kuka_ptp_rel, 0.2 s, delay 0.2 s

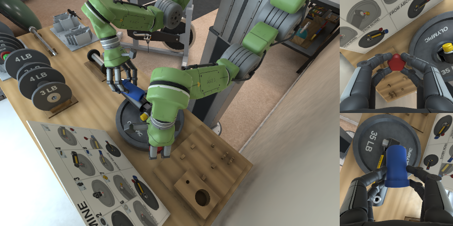R joints -9 -12 48 78 78 -136 37, 462 -22 159, 0 45 -89, 84 48 24, 38, tips 18 -26 146, 18 28 146, -18 33 146, -18 -31 146. L joints 7 -17 62 69 50 -135 108, 500 252 163, 13 3 -99, -42 -90 -8, 16, tips 19 16 145, 18 -16 145, -18 -16 145, -18 17 145. Torso joints 798. Base. Camera 596 405 653, -35 -41 -84, -82 56 7

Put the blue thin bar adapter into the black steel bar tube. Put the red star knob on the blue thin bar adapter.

R: PTP_REL {A1 6.97, A2 3.39, A3 0.76, A4 -6.02, A5 9.13, A6 -9.13, A7 7.88}
R: GRIP(23.1)
L: PTP_REL {A1 -0.01, A2 -1.01, A3 2.80, A4 -1.54, A5 0.28, A6 -0.41, A7 0.29}
L: GRIP(2.0)
L: SET_thumb({thumb_x -1.2, thumb_y 1.1, thumb_z 1.3})
L: SET_index({index_x 1.0, index_y -0.5, index_z 0.5})
L: SET_middle({middle_x 1.0, middle_y -0.1, middle_z 0.4})
L: SET_ring({ring_x 1.0, ring_y -0.3, ring_z 0.6})
SET_torso({t1 -6.5})
